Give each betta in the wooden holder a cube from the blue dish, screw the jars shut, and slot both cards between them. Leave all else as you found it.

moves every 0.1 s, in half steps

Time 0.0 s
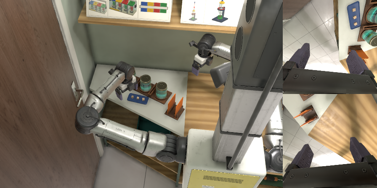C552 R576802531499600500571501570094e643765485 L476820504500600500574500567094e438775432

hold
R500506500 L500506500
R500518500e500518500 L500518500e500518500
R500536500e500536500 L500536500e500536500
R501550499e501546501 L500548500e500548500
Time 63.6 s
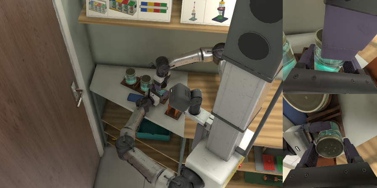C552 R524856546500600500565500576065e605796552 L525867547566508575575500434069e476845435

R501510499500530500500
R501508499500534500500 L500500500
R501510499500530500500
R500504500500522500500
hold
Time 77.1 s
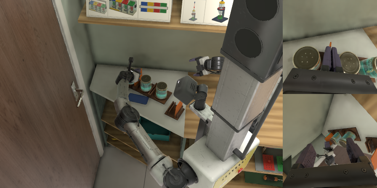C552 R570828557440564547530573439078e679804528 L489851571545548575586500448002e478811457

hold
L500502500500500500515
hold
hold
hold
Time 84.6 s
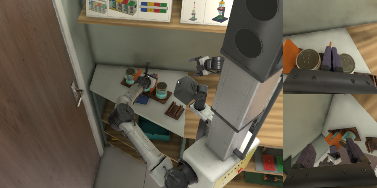C552 R570828557440564547530573439078e679805528 L513847556545548575586500448002e473793448

L501528499
L500522500
L500516500
L500510500
hold
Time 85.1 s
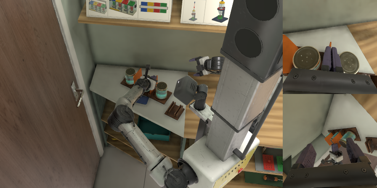C552 R570828557440564547530573439078e679805528 L513851556546548575585500448002e472797449

hold
hold
L501502499500500500515
hold
hold
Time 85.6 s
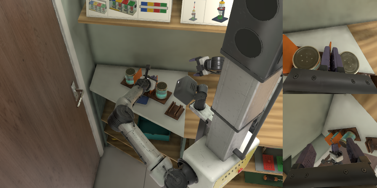C552 R570828557440564547530573439078e679805528 L513852556545548575585500448011e472797449

hold
hold
hold
hold
L499500499
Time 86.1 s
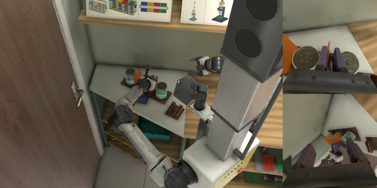C552 R570828557440564547530573439078e679805528 L514852556546548575585500448017e472797449

L499496499
L496482496
L495468491e503466489
L495456483
L496446476500500500533
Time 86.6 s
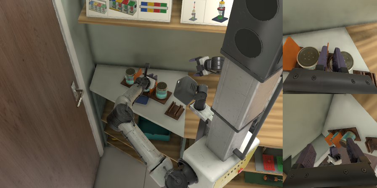C552 R570828557440564547530573439078e679805528 L512844553545548575586500448017e472791446

L502440462
L508440448
L514444439
L517448440
L515460452
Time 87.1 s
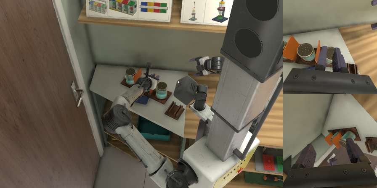C552 R570828557440564547530573439078e679805528 L515829539545548575586500448022e470776434

L511474468
L505488485
hold
hold
hold
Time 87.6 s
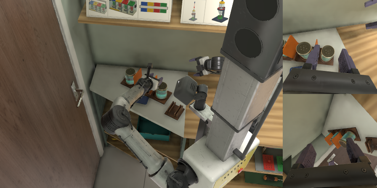C552 R570828557440564547530573439078e679805528 L516827536545548575586500448050e470772431

hold
hold
hold
hold
hold
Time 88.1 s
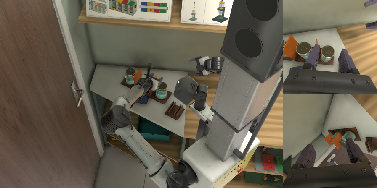C552 R570828557440564547530573439078e679805528 L516827536545548575586500448050e470772431

hold
hold
hold
hold
hold
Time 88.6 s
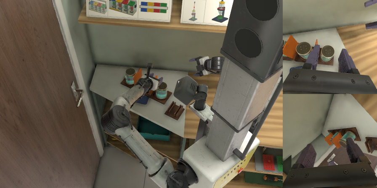C552 R570828557440564547530573439078e679805528 L516827536545548575586500448050e470772431

hold
hold
hold
hold
hold
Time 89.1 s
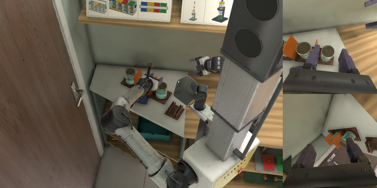C552 R570828557440564547530573439078e679805528 L516827536545548575586500448050e470772431

done
